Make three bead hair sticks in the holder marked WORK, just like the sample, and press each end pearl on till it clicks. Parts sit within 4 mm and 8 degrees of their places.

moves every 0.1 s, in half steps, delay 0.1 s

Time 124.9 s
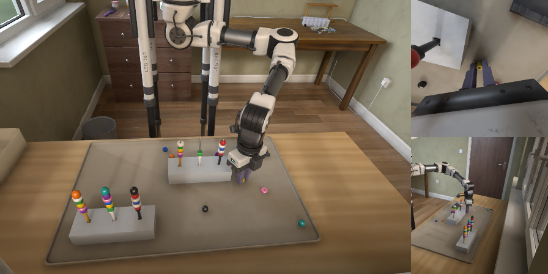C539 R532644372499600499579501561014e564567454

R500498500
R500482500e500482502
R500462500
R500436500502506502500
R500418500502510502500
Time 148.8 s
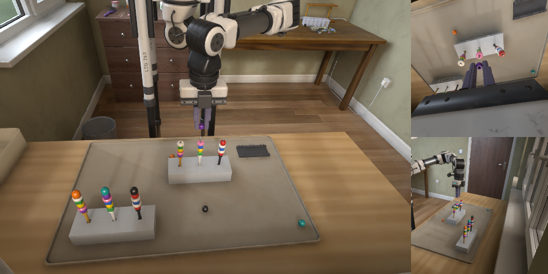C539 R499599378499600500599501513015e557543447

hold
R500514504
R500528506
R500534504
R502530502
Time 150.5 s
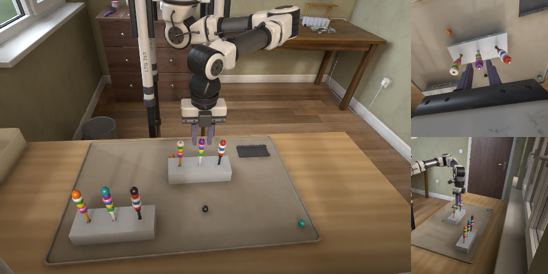C539 R500612377499600500599501513032e558548445

hold
R502498488
R504498472
R505516454
R507538440
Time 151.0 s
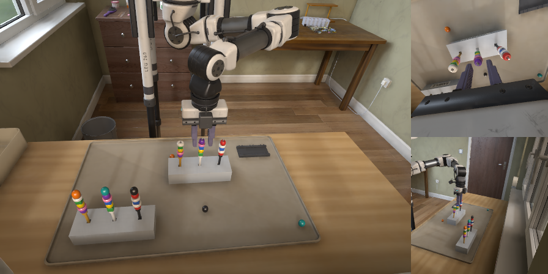C539 R500612375499600500599501513032e558549443

R509554430e483530456
R511558428e477528452
R509558426
R509556430
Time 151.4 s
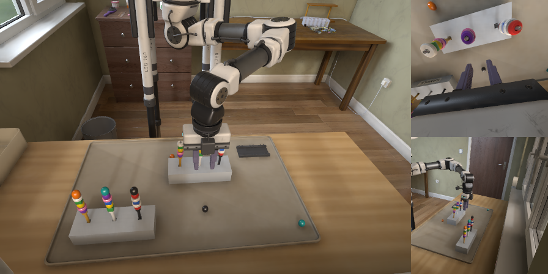C539 R502622360499600500599501513032e553555433

R509552440
R507544454
R502532472
R502524486
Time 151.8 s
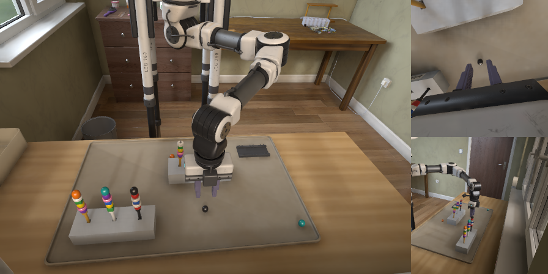C539 R504633347498600500599501513032e548563424

R500512494e498502498
R500504498e498494498
hold
hold
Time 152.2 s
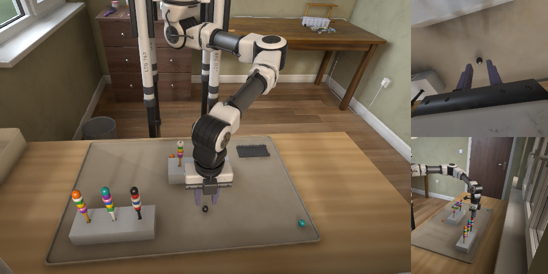C539 R504636345499600500599501513032e547564423

R500516500
R500532498
R500536498
R500528500
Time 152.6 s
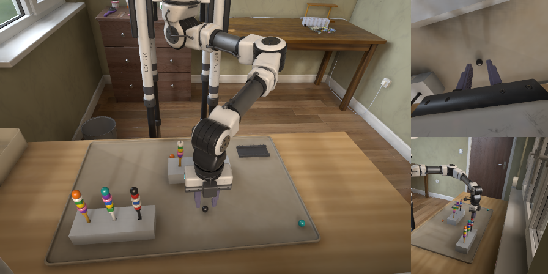C539 R504640345499600500599501513032e547566423

R500516500
R500508500
hold
hold
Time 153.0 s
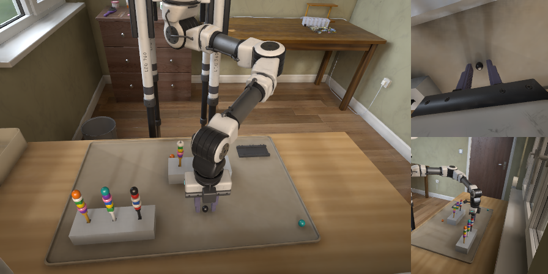C539 R504644345499600500599501513032e547569422

R500500500500500500468
hold
hold
hold
hold
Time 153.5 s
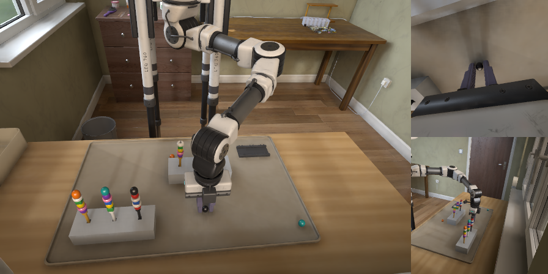C539 R504644345499600500599501513016e547569422

hold
R500498500
R502482504
R504464510
R510444526e520464526
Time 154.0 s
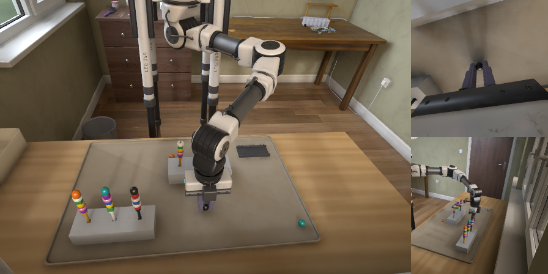C539 R504643345499600500599501513015e547568423

R514432542e530454542
R517424556e533452552
R519424562e533454558
R519424564e529458558
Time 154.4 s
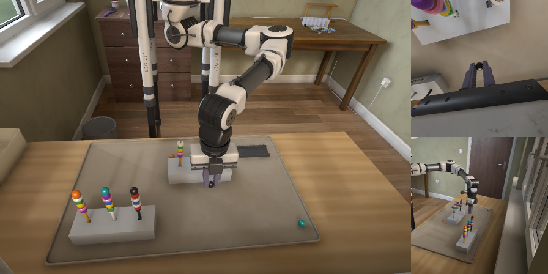C539 R508627356499600499599501513015e552559431

R519424564e527458562
R519426562e523458562
R519428560e519460562
R517436554e515468556
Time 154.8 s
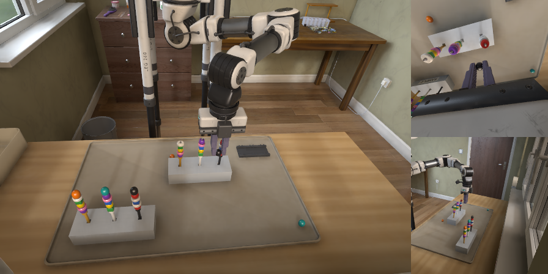C539 R512610369499600499599501513015e558550444

R513448546e511474548
R510468534
R508486522
R504496510
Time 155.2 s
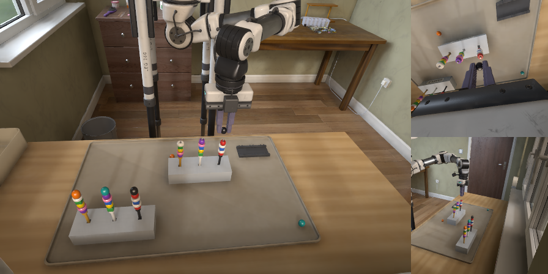C539 R515601379499600499599501512015e561544455

hold
R500500500
hold
R500502500
R502514498
R502526498
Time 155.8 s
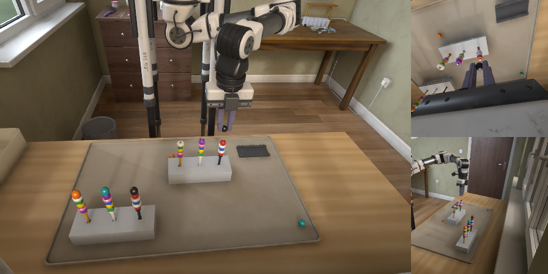C539 R515601379499600500599501512015e561544456

R502530500
R500528500
R500522500
R498516500
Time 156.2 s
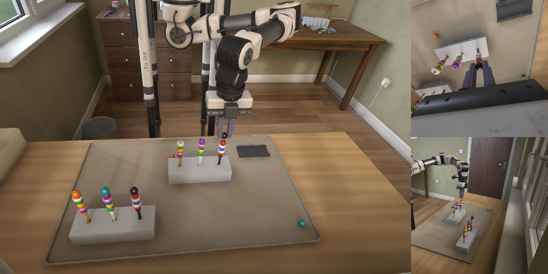C539 R515607379499600500599501513015e562547456

R494510506
R488504510e500494504
R492504508
R498506502
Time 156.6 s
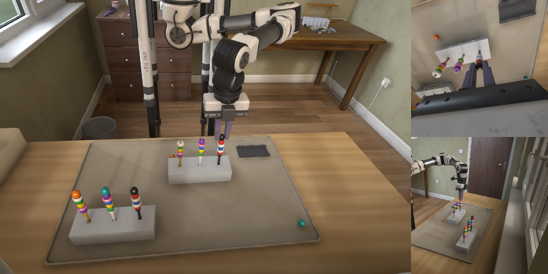C539 R514609380499600499599501512015e562548456

R500510500
R500512500
R500512500
hold
R500512500
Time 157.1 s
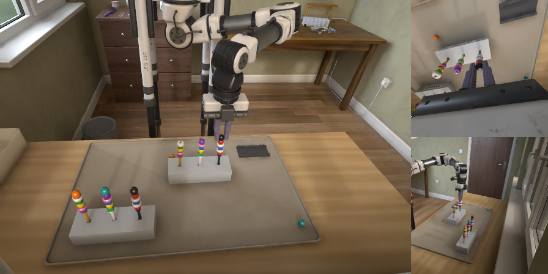C539 R514609381499600499599501513015e562548456

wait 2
R500508500
R502504500
R502502500
R500502500500500500510
R498502500500500500504
hold
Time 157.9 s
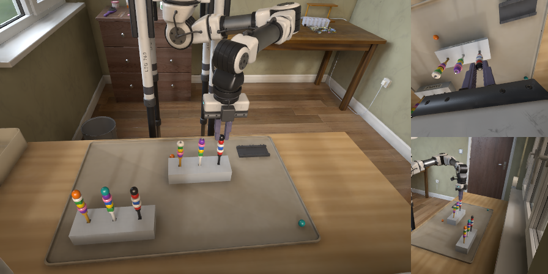C539 R514609380499600499599501513015e562548456

R500502500
hold
hold
R500498500
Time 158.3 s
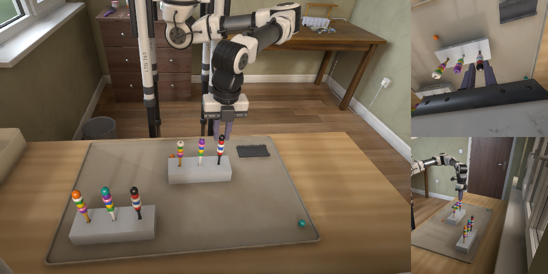C539 R514610380499600499599501513019e562548456

R500492500
R500482500
R500468500
R504460496500500500509
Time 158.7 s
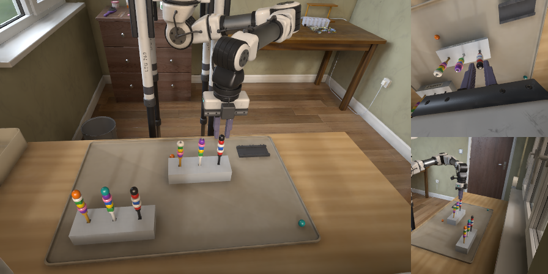C539 R514607381499600499599501513019e562547456

R524476480e496488498
R548500463e498502492
R565524449e500520484
R573542443e500532476
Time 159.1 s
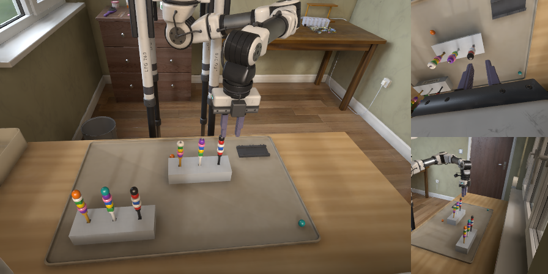C539 R521604375499600499599501512028e562546455

R577550439500500500500e498534472
R577550439e496536470
R577550439e492532466
R577550439
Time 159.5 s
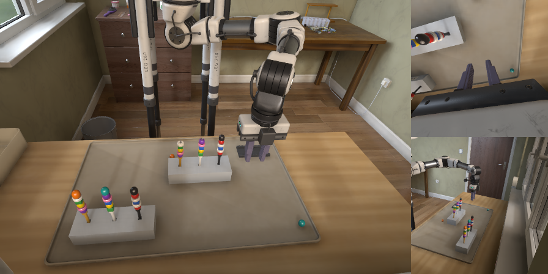C539 R537614362498600500599502513028e561553449

R577548439
R577548439
R577548439
R575548441
